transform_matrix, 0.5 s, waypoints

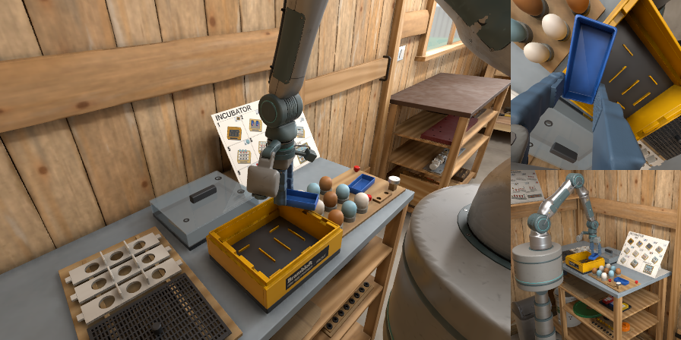R 467 166 968, 0 0 -100, -72 69 0, 49. Base. Camera -115 449 1420, 82 -30 -49, -37 -93 -5
matrix: -0.692 -0.722 0.002 0.467 -0.722 0.692 0.002 0.166 -0.003 0.000 -1.000 0.968; gripper: 0.049
base: 0.000 0.000 0.000

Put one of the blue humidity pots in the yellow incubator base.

matrix: -0.910 -0.415 0.003 0.423 -0.415 0.910 0.009 0.273 -0.006 0.007 -1.000 0.967; gripper: 0.043
